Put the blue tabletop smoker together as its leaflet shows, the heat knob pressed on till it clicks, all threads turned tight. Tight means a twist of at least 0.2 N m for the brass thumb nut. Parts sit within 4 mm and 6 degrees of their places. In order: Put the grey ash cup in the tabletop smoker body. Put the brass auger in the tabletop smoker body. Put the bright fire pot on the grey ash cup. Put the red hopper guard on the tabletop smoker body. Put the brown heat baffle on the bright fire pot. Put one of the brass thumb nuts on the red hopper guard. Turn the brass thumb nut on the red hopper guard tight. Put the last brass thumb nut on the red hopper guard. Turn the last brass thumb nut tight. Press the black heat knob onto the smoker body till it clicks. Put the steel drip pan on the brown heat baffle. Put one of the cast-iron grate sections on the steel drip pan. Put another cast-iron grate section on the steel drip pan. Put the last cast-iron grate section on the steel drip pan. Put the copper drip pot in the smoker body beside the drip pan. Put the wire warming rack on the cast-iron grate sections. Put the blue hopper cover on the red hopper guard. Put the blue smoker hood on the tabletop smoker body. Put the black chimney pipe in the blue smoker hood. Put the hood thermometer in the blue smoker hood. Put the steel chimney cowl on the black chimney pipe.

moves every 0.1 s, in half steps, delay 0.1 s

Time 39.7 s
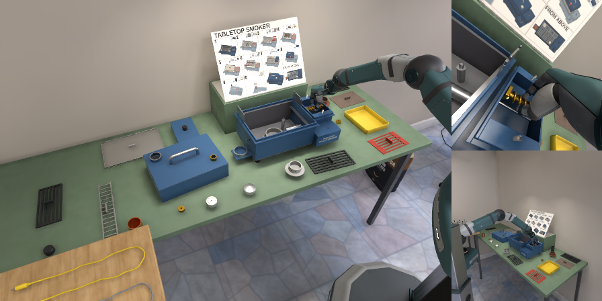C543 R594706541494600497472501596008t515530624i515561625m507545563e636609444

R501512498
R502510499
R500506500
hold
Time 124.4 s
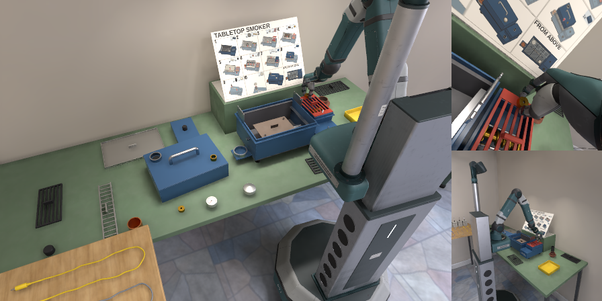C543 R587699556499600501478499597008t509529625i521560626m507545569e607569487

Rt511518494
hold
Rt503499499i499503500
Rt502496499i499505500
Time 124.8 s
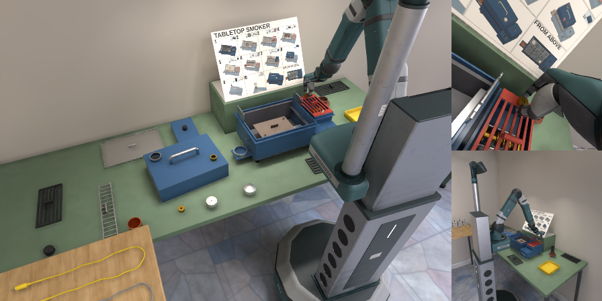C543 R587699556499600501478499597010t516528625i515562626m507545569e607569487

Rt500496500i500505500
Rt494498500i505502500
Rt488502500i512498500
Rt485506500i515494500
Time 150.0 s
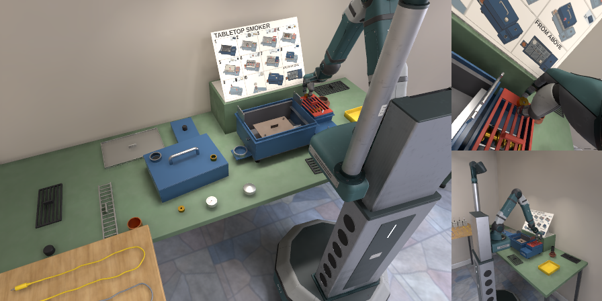C543 R587699556499600501477499597009t512529625i517562626m507545569e607569488

Rt505496500i498505500
Rt497497500i503503500
Rt489501500i510499500
Rt484505500i514495500
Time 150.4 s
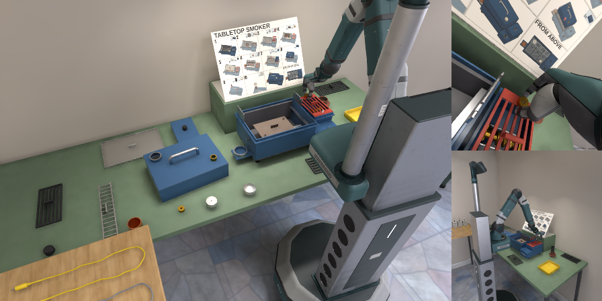C543 R587699555499600501478499597016t514525625i517566626m507545569e607569488

Rt486507500i513493500
Rt496510500i505491499
Rt506514499i496487497
Rt512516498i491484495
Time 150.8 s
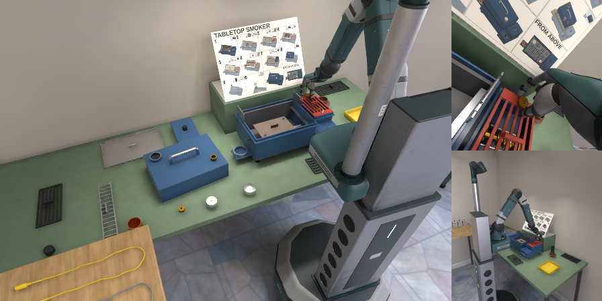C543 R587699556499600501478499597004t501532625i530558625m507545569e607569488

Rt515511499i493488496
Ri494489496
Rt515511498
Rt515512497i494489495
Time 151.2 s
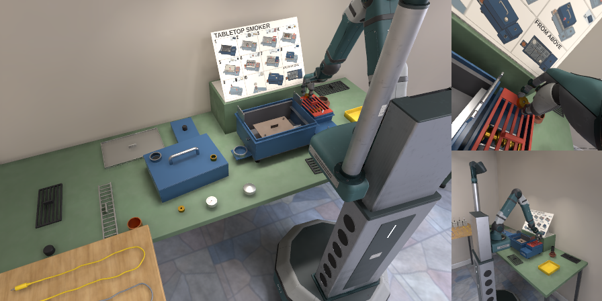C543 R587699555499600501478499597002t503533625i527557626m507545569e607569488

Rt516513496i494488494
Rt516514495i494488494
Rt516515495i494487494
Rt516516495
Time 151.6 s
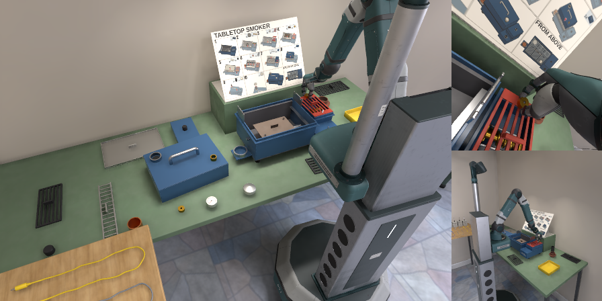C543 R587699555499600501477499597006t504531624i522559625m507545569e607569488

R504500501t516517495
Rt512516496i500486495
Rt512509498i500494498
Rt512498500i498504500
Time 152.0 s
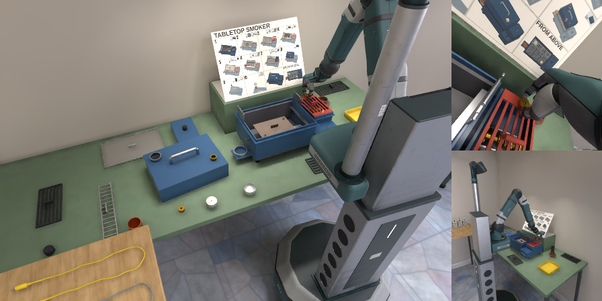C543 R587699556499600501477499597008t505529624i517560625m507545569e607569488

Rt512495500i497507500
Ri498506500
Rt502498500
hold
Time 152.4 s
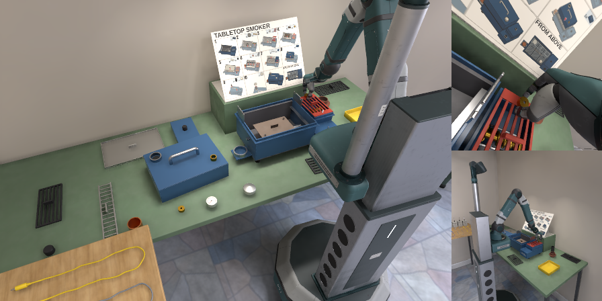C543 R587699556499600501478499597016t517525624i515567625m507545569e607569488

Ri501500500
Ri500501500
Rt499501500m500500502
hold
Rt499498500i500504500
R500500500502490493500i500503500m499500502
R499498498502478485500m499500502
R497498497505472480500
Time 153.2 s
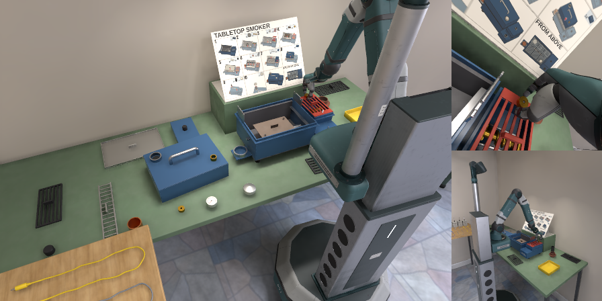C543 R587699556501600502475499597019t515523624i515571626m507545571e607569488

R495500497507470480500m500500502
R496502499508472482500
R498500499508474483500m500499501
R499500496507480486500m500499501
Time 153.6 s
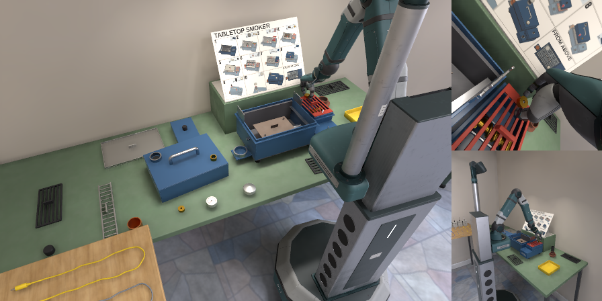C543 R587699555515599508455499589020t515522624i515571626m506544573e606569487

R499500496506484490500
hold
R498500501501498498500
hold
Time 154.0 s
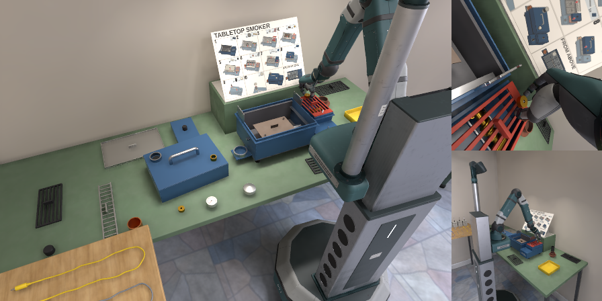C543 R587699555521597515444500583020t515522624i515571626m506543574e606569487

R500500500500500500500
Rt500503500i500496500
Rt500504500i500494500
Rt500504500i500494500
Rt500504500i500494499
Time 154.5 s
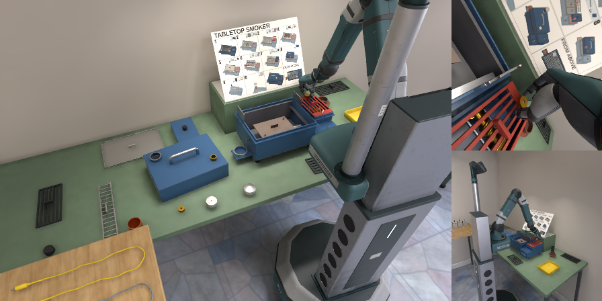C543 R587699555521597515444500583015t515525624i515567626m506543574e606569487

Rt500504500i500494500
Ri500499500
Ri500496499
R500500500497508505500t502516495i503483494m500500498
R501500502493518512500t503529489i505470487m500500497
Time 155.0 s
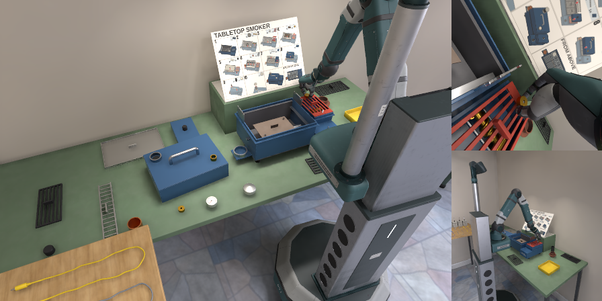C543 R587699555521597515444500583011t515528624i515565626m506543574e606569487

R502500501491524515500t504535485i506466483m500500497
R502498501492526517500m500500497
R504498501492526517500t507535484i505466482m500500497
R505498503492526517500i505466483m500500497
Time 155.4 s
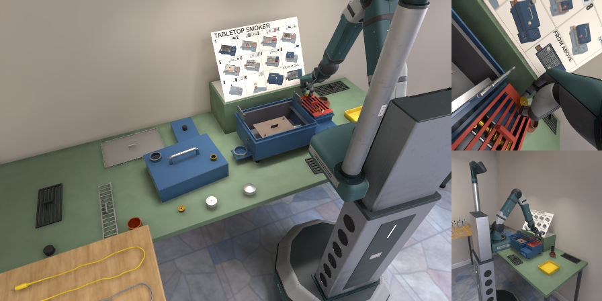C543 R587699555513599506458499591008t512530624i517562625m506544571e606569487

R505498503494528518500t510535485m500500497
R506498500496528517500
R506498500497522513500t513536484i505467483m500500497
R506500500498516509500
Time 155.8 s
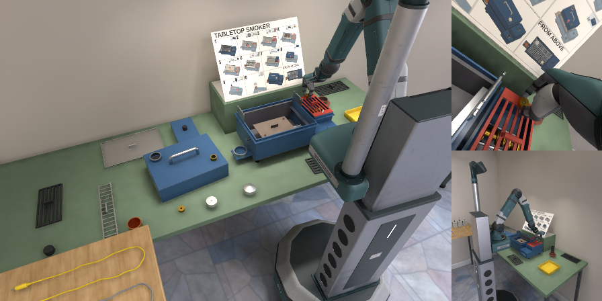C543 R587699555500600501477499597008t508530623i517562625m506544567e607569487

R506500500498512509500t516536484m500500497
R506498500498512507500
R506500500498512507500
R506500500500512508500t518536484m500501499
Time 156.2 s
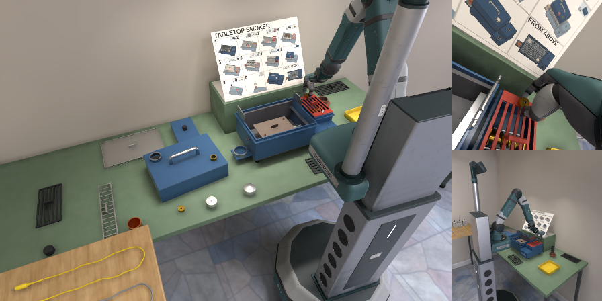C543 R587699555493600499486500599007t507530623i517562625m506544564e607569488

R508500500500512508500
R506500500500512506500t519536483m500501499
R506500500500512506500
R506500500500512508500t520536483
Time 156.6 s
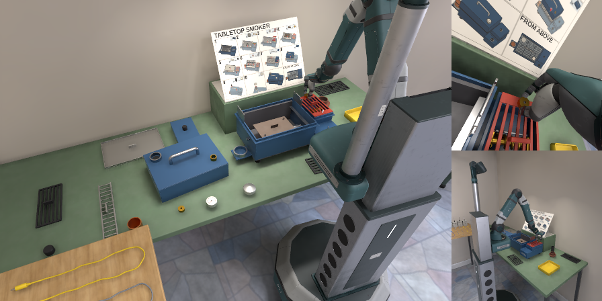C543 R587699555488599500494500600008t507530623i517562625m506545563e608569488

hold
R506500500t521536483
hold
Rt512535483
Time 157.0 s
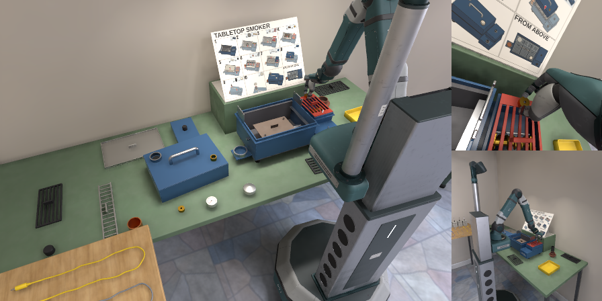C543 R587699555484599500499500600007t516531624i517561625m506545563e608569488

R511500495498502501500t493523489
R509498487499504502500t491504500i505472485
R509498485499506502500
R511498487499504502500t493504499i506471484
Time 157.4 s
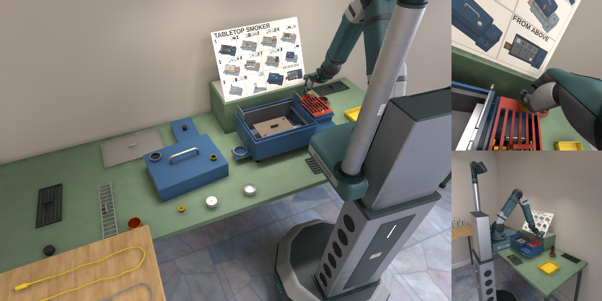C543 R586699557483599501500499600000t527559613i517554623m506545563e608569489

Rt493505498
hold
R503498497500500500500
Rt494504497i506472484
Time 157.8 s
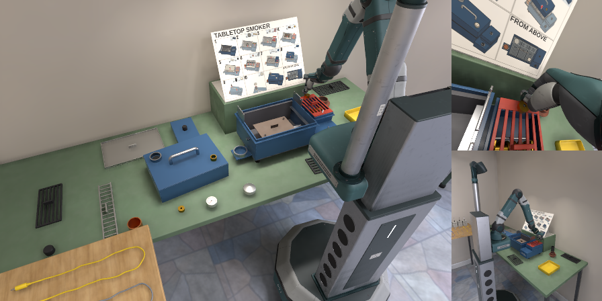C543 R586699557482598502502499600000t526559614i517554624m506545563e608569488

Rt494506495i506472484
Ri505472485
Rt494507495i505473485
Rt493501498i503479490m500501498
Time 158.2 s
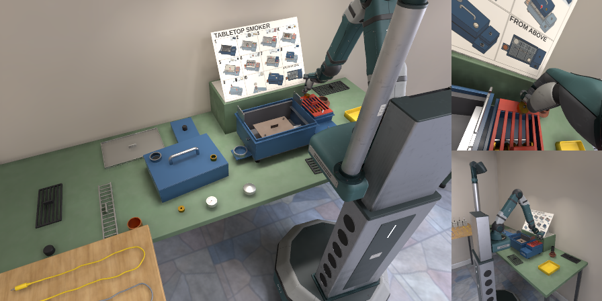C543 R586699558482598502502498600000t527557614i517551624m506545563e608570489

Rt492496501i501485494m500501497
Rt492489504i499493499
R500498500500500500500t488484506i494501501m500501498
Rt485485505i490506501m500500501
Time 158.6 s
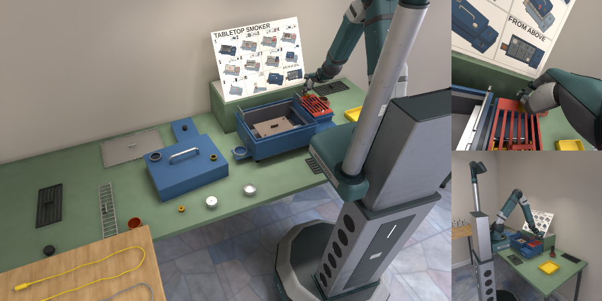C543 R587699558482598502502498600000t531550615i522551625m506546560e608569489

Rm500499504
Rm500498506
Rm500498505
Rt494493504m500499504
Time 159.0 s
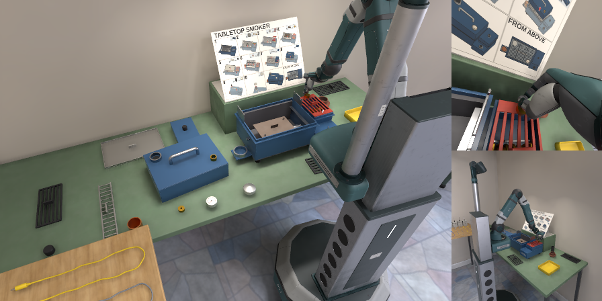C543 R586698558482598502502498600000t524544617i516555626m506545564e608569489

R500500500500500500500t493493505
Rm500500502
R501502498t494494504
hold
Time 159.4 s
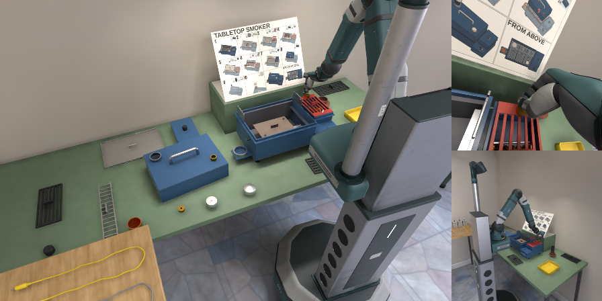C543 R586698559481598503503498600000t522543619i516555626m506544568e608569488

Rt494495503
Rt494495503
Rt494491504i498504501m500500502
Rt493484504i497512502m500499503
Rt493479504i496517502m500500505
Rt493477504i497515502m500500505
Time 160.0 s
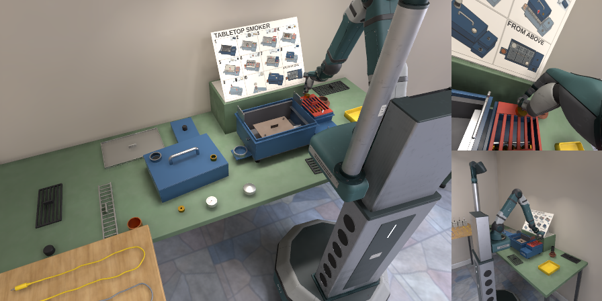C543 R586697559481598503503498600000t522542620i515563627m506543570e608569488

Rt491475504m500500502
Rt490472504i499503500m500500501
Rt489469504
Rt487466504i499501499m500500501
Rt486464504i500503498
Rt485461503i500505497
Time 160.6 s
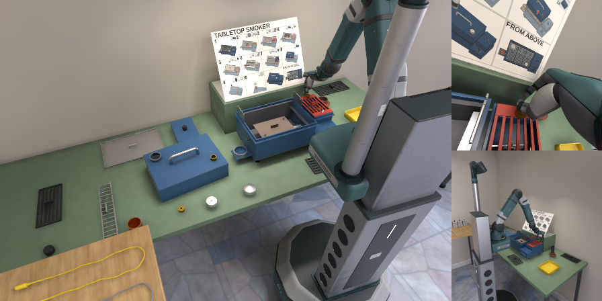C543 R586697560481598503503497600004t521538620i514570628m506543574e608569488

Rt483460502i499510498
Rt483459502i499514500
Rt483461501i498515501
Ri499511500
